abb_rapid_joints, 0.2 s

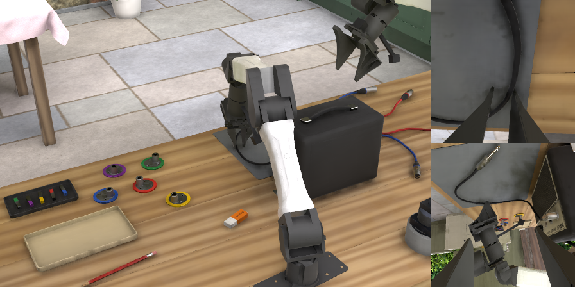R joints 7 25 64 79 42 -78, 458 -156 187, 5 75 -66, -100 3 -4, 75. L joints 19 52 54 56 90 -1, 548 133 16, 30 -10 -95, 34 94 1, 23. Camera -696 940 924, 73 -43 -52, -52 -85 -2
T_ROB_R: MoveAbsJ [6.7,25.3,64.3,78.8,42.4,-77.6], vmax, fine, tool0;
T_ROB_R: g_MoveTo 74.8;
T_ROB_L: MoveAbsJ [19.1,51.8,53.6,56.1,90.4,-0.7], vmax, fine, tool0;
T_ROB_L: g_MoveTo 22.6;

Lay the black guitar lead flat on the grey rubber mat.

T_ROB_L: MoveAbsJ [19.0,51.8,53.6,56.1,90.5,-0.7], vmax, fine, tool0;
T_ROB_L: g_MoveTo 24.5;
